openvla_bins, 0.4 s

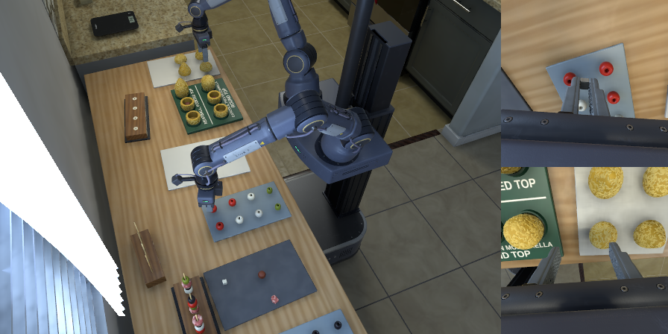R -208 -495 1774, 0 63 78, -36 -72 59, 66. L -130 124 1300, 0 63 78, 3 -78 63, 12. Base. Camera 1191, 0 -63 -78

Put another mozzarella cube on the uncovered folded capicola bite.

116 91 169 128 128 128 153 125 65 172 128 153 157 25 128 128 128
